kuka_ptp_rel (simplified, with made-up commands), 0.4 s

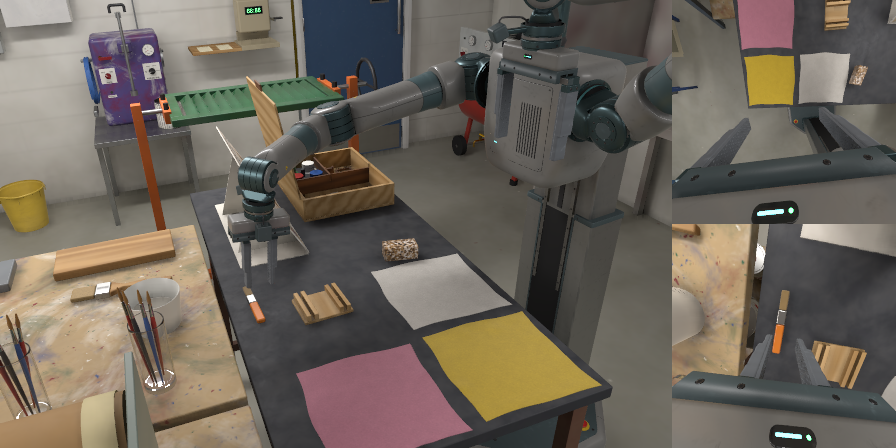R joints 80 8 -81 51 -106 86 -45, 795 -72 82, 9 -1 -100, -99 5 -9, 43. L joints 170 46 -139 127 -41 82 -126, 370 275 440, 0 0 -100, 0 -100 0, 128. Torso joints 751. Base. Camera 1091 976 791, -38 -80 -47, -89 45 -4

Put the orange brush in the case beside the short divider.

R: PTP_REL {A1 -1.45, A2 -2.33, A3 -0.52, A4 -5.93, A5 -0.42, A6 -2.76, A7 -3.18}
